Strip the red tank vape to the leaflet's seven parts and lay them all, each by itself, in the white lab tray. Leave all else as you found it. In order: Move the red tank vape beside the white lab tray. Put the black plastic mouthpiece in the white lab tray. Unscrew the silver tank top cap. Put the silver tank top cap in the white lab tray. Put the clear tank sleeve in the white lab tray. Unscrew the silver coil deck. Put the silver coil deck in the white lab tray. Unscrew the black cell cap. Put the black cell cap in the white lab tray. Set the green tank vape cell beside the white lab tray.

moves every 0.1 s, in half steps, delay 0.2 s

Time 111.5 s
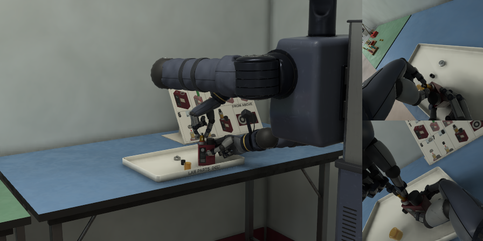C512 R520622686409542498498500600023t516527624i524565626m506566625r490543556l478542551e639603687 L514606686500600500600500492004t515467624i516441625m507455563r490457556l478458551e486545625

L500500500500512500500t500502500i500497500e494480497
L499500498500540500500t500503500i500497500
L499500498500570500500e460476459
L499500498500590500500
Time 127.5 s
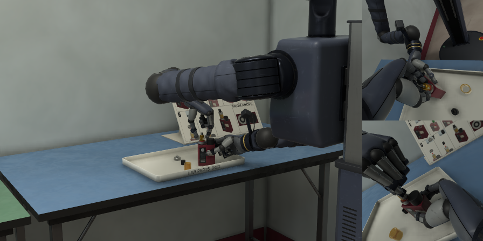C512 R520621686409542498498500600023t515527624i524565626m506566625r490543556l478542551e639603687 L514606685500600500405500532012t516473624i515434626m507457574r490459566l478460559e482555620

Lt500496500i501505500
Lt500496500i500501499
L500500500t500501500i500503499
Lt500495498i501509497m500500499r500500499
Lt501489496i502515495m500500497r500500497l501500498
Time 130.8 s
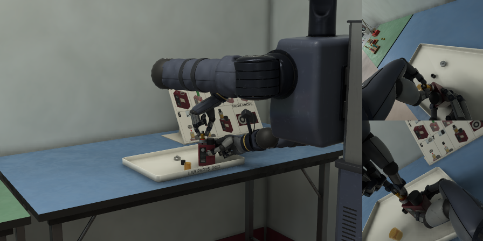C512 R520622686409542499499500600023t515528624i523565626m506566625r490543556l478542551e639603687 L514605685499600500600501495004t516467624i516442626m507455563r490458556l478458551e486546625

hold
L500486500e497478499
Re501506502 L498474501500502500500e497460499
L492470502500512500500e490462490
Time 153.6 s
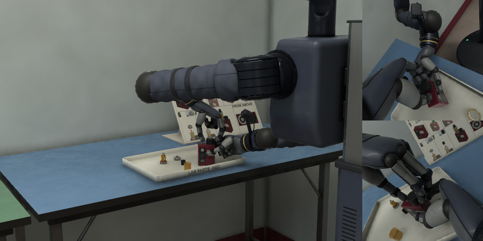C512 R520622686409542498498500600023t516527624i525564626m506565624r490543556l478542551e639603687 L521609686500600500400500509034t515478624i524428625m506429625r490460566l479461560e478554616

L500500500499520503500
L499498498
hold
Lt500497500i499503500m500503500
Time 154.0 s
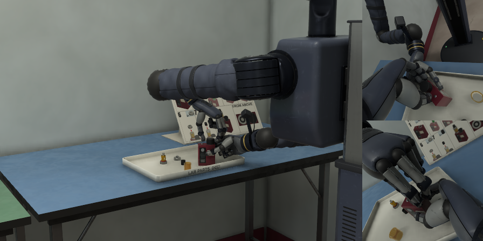C512 R520622686409542498498500600023t516527624i525564626m506565625r490543556l478542551e639603687 L521609686500600500405500532034t515478624i524428625m506429625r490460566l479461560e483553621

Lt500496500i499504500m500504500
L501500502t500496500i500504500m500504500
Lt500496500i500504500m500504500
Lt500497500i500504500m500504500
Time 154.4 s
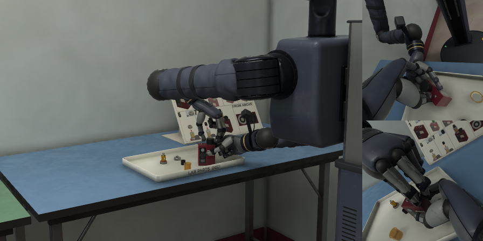C512 R520622686409542498498500600023t516527624i525564626m506565625r490543556l478542551e639603687 L521609686500600500405500531027t515474624i523432625m506432625r490460566l479461560e483553622

L500500500t499496500i500504500m500504500
Lt499501500i500505500m501500500
Lt500497499i500501499m500501499
L500500500500498500500t501489497i499504499m500505498r500499498l500500498
L500500500500484500500t502482495i499506498m499508497r500500497
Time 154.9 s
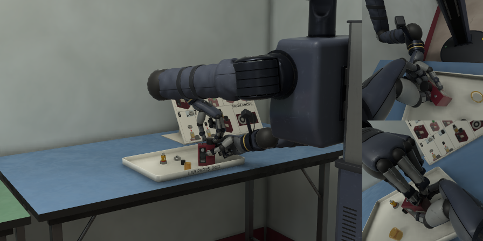C512 R520622686409542498498500600023t516527624i525564626m506565625r490543556l478542551e639603687 L521609686500600500405500531023t515474624i524436626m506435625r490460566l479461560e483553622

L500500500500466500500t501486497m500506498l501500497
L499500498501442502500m500507498r500500497e459498454
L499500498503422501500i499507498r500500497l501500497
L499500498502406499500t502486496e447486429
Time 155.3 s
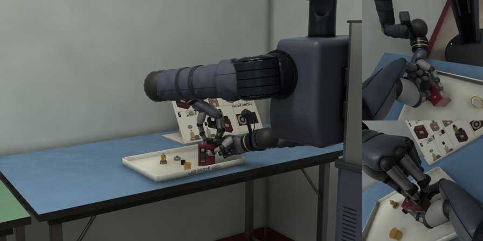C512 R520621686409542498498500600023t516527624i525564626m506565625r490543556l478542551e639603687 L521609686500600499401500515020t515471624i524436625m506436625r490460563l479461557e481553619

L500500500502398499500t503483495i498509498m500509497r500500497l500500498e453466430
L500498500502410499500t503481494i498509497l500500498e467436455
Re498502501 L502500499502428499500r500499497l500500498e484414477
L500500500500436500500l500499498e500408496
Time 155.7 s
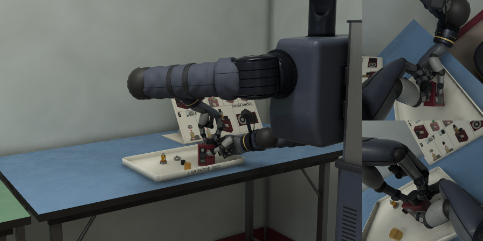C512 R520622686409542498498500600023t515527624i525565626m506566625r490543556l478542551e639604687 L521609686499600500418499443020t515471624i524436625m506436625r490460559l479461554e469546604

Ri496481493m500488495 L500500500500438500500e510410506
L501500497502442499500
L501500497502446499500r499499499l500499499e514456508
L502500499499448498500
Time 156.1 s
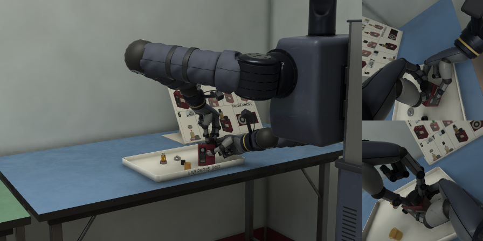C512 R520621686409542498498500600023t515527624i524565626m506566625r490543556l478542551e639603687 L521609686499600500451500413020t515471624i524436625m506436625r490459557l479460552e470528604

L500500500499446498500
L500500500500436500500m499509496r500498499l500499499
L501500502500420500500
L501500502500408500500e522522543
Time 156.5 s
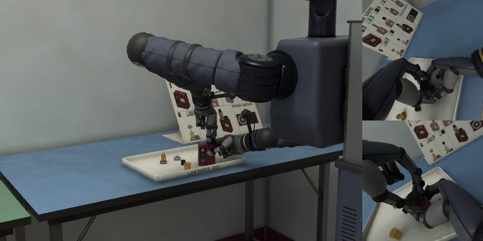C512 R520621686409542498498500600023t515527624i523565626m506565625r490543556l478542551e639603687 L521609685500600500483500402020t515471624i524436625m506436625r490459557l478459551e471526604

L499498503501396502500
L501498502501388502500
L500500500500386500500e561524578
L500500500498390501500
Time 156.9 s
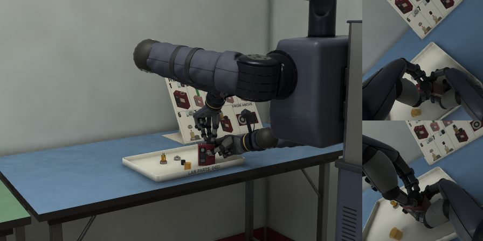C512 R520621686409542498498500600023t515527624i523565626m506565625r490543556l478542551e639603687 L521609686500600500549500413020t516471624i524436625m506436625r490457556l478458551e475531612

L500498500498400501500
L499498498498422501500e546518543
L499498498498458501500
hold
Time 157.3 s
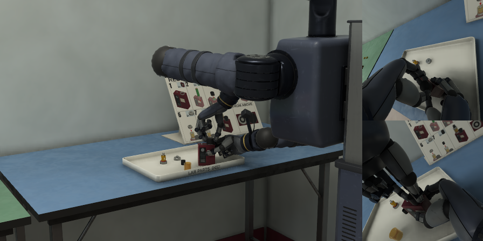C512 R520621686409542498498500600023t515527624i523565626m506565625r490543556l478542551e639603687 L521609686500600501597500475020t516471624i524436625m505436625r490457556l478458551e488538628

hold
hold
hold
Lt501489497i499506498m500505498
Lt500498500i500501500m500501500
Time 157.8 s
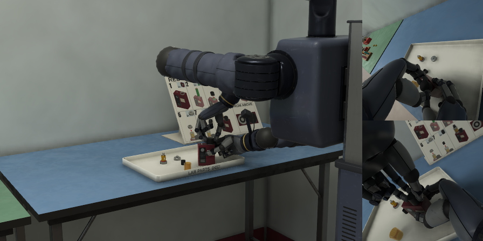C512 R519621686409542498498500600023t515527624i523565626m506565625r490543556l478542551e639603687 L521609686500600500598500481020t516471624i524436625m505436625r490457556l478458551e490538629

L500500500500504500500t500501500i500499500m500499500
L500500500500512500500t500502500i500497500m500497500
L499500498500538500500t500503500i500496500m500496500
L499500498500566500500t500504500i500495500m500495500r500501501l500501501
L499500498500588500500t500504500m500496500r500501502e449478449
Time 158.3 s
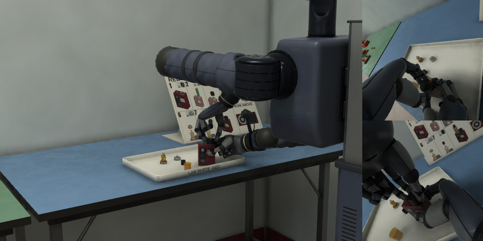C512 R520621686409542498498500600023t515527624i523565626m506565625r490543556l478542551e639603687 L521609686500600500597500474025t516473624i524434625m505434625r490457556l478458551e489537628

L500498500500598500500m501497500r500502506l501502505
L500498500500604500500r500501504l501501503e447476433
L500500500500604500500t499501500r500501507l501501506
L501500497500602500500
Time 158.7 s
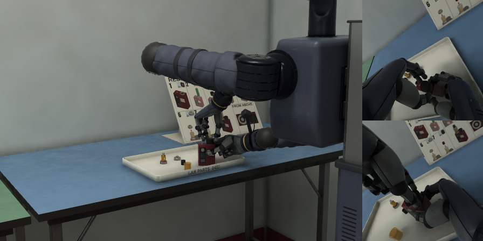C512 R520621686409542498498500600023t515527624i523565626m506565625r490543556l478542551e639603687 L521609686500600499561500421033t516477624i524429625m506429625r490459560l478460554e480534619

L501500497499598498500r500501504l500501504e470480448
L500498500501580497500l500500502e491462473
L499498503501560497500r500500501l500500501
L501498502501550497500e510464501
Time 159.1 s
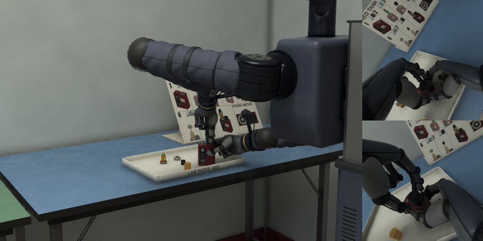C512 R520621686409542498498500600023t515527624i523565626m506565625r490543556l478542551e639603687 L521609685499600499487499401034t515478624i524429625m506429625r490460565l478461559e471527605

L498498501502548499500
L498498501500548500500e492518493
L498500501500550500500e477566484
L500502500500552500500e475590480
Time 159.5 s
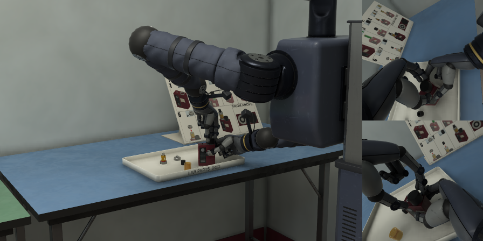C512 R520621686409542498498500600023t515527624i523565626m506565625r490543556l478542551e639603687 L521609686499600500453499412034t515478624i524429625m506429625r490460566l478461559e472524605

L500502500500552500500e483592487
L500500500500564500500e497604499
L498500501500582500500e515592521
L499504498500594500500
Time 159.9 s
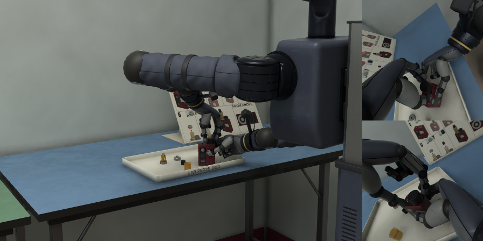C512 R520621686409542498498500600023t515527624i523565626m506565625r490543556l478542551e639603687 L521609686499600500422499438034t515478624i524429625m506429625r490460566l478461559e468544603

L503500501500602500500
L503498501500598500500
L503498501500588500500
L500500500499564503500e546492554
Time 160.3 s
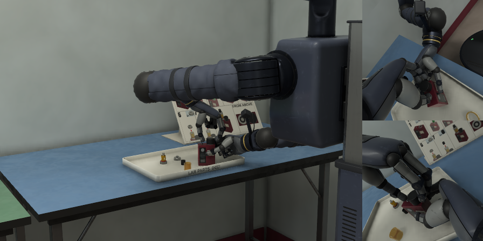C512 R520621686409542498498500600023t515527624i523565626m506565625r490543556l478542551e639603687 L521609686500600500400500495034t515478624i524429625m506429625r490460566l478461559e474553611

L500500500499532503500
hold
hold
hold
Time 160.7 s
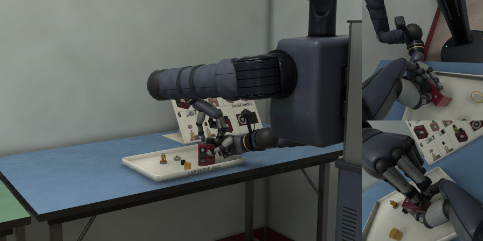C512 R520621686409542498498500600023t515527624i523565626m506565625r490543556l478542551e639603687 L521609686500600500405500532034t515478624i524429625m506429625r490460566l478461559e483553621

hold
L501498502t500496500i500504500m500504500
Lt500495500m500505500
L498500501t500495500i500505500
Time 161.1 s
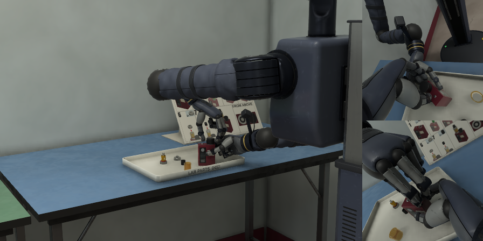C512 R520621686409542498498500600023t515527624i523565626m506565625r490543556l478542551e639603687 L521609686500600500405500532033t515477624i524430625m506430625r490460566l478461559e483553622

Lt500495500i500505500m500505500
L500500500t500496500i500505500m500505500
Lt500501500i500502500m499500500
Lt501493498i499502499m500503499r500500499
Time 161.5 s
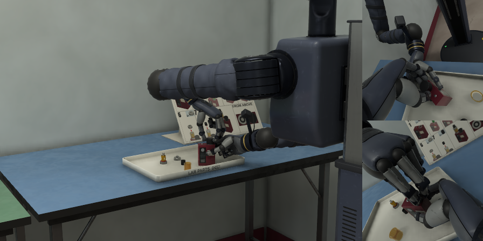C512 R520621686409542498498500600023t515527624i523565626m506565625r490543556l478542551e639603687 L521609686500600500405500532023t515473625i524435626m506435626r490460566l478461559e483553622

L500500500500496500500t501485496i499505498m500506497r500500497l500500497
L500500500500482500500t502479493i498509497m500509496l501500497
L500500500500464500500t502481494r500500497
L500498500500440500500t502481494i499510497m499509496r500500497l501499498
L500498500501420502500l501499498e449492437
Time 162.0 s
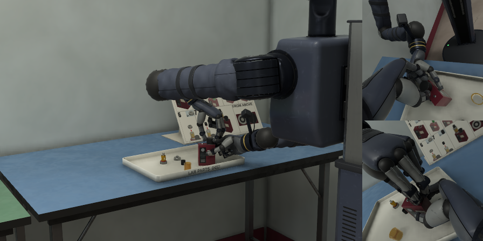C512 R520621686409542498498500600023t515527624i523565626m506565625r490543556l478542551e639603687 L521609686500600500403500523020t515471624i524436625m506435625r490460563l479461557e482553621

L499498498503406501500r500500497l500500498
L500498500502400499500m500509497r500500497l500500498e453460435
Re498502501 L500498500502410499500e468432454
L500498500502428499500r500499497l500499498e486412480
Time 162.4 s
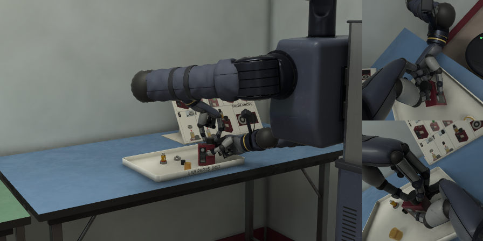C512 R520621686409542498498500600023t515527624i523565626m506566625r490543556l478542551e639604687 L521609686499600500411499455020t515471624i525436625m506436625r490460560l479460554e470549606

Re501498497 L501498502502436499500e501404495
L500500500502440499500
L501500497500442500500r499499499l500499499
L500498500500446500500e512460509
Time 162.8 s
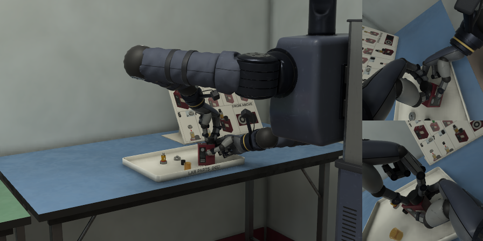C512 R520622686409542498498500600023t516527624i523565626m506566625r490543556l478542551e639604687 L521609686499600500443500418019t515471624i525437625m506436625r490459557l479459552e469531603

L500500500499446498500
L500500500499442498500r500499499l500500499
L500500500500430500500
L501498502501418502500e511524526
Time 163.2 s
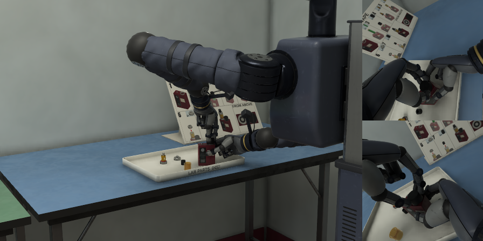C512 R520621686409542498498500600023t516527624i523565626m506565625r490543556l478542551e639603687 L521609686500600499479499402020t515471624i525436625m506436625r490458556l478458551e471527604

L501498502501406502500
L501498502500396500500e542516564
L501500502500388500500
L499498503500386500500e563514577
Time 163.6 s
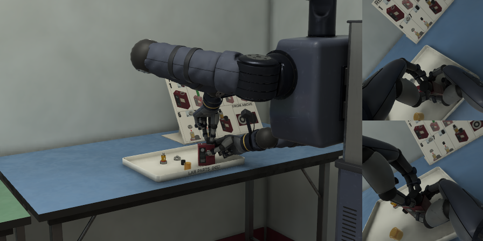C512 R519621686409542498498500600023t516527624i523565626m506565625r490543556l478542551e639603687 L521609686500600500535500406020t515471624i525437625m506436625r490458556l478458551e473531609

L500498500500394500500
L500496500499404503500
L502494499498426501500
L502492499498458501500
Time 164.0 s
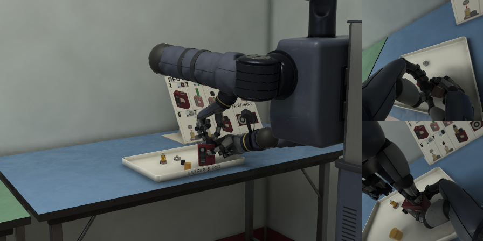C512 R520621686409542498498500600023t516527624i523565626m506565625r490543556l478542551e639603687 L521609686500600501591500459019t515471624i525437625m506436625r490458556l478458551e484535624

L499494498500482500500
L499498498
Rt502531488i498482494
hold
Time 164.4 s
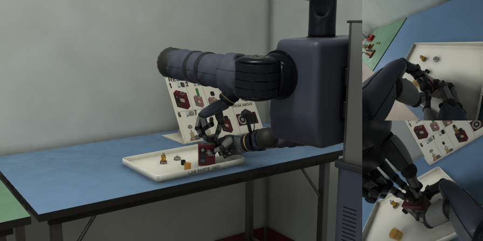C512 R520621686409542499498500600023t515527624i523565626m506565625r490543556l478542551e639603687 L521607686499600501599501486019t515471624i525437625m506436625r490458556l478458551e490538629

hold
L500486500
L497474499e498478497
L484464496500508500500
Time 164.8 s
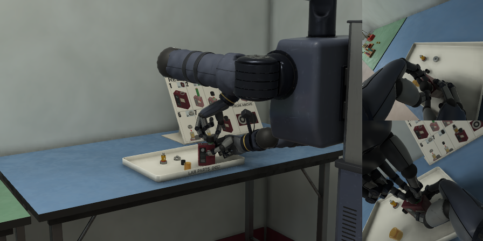C512 R520621686409542498498500600023t515527624i524565626m506566625r490543556l478542551e639603687 L521607686499600500599501486019t515471624i525437625m506436625r490458556l478458551e490538629

L463464489497516499500
L439478482499526498500
L422500478500534500500
L416520475500536500500e438494425
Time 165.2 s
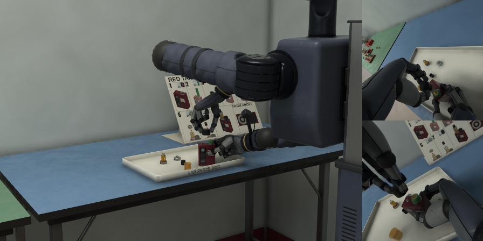C512 R520621686409542498498500600023t515527624i524565626m506566625r490543556l478542551e639603687 L514600684500600500597500475019t515471624i525437625m506436625r490458556l478458551e483532622

L416532475500536500500
L417548477500536500500
L422564478500534500500
L439574482500528500500e471532450
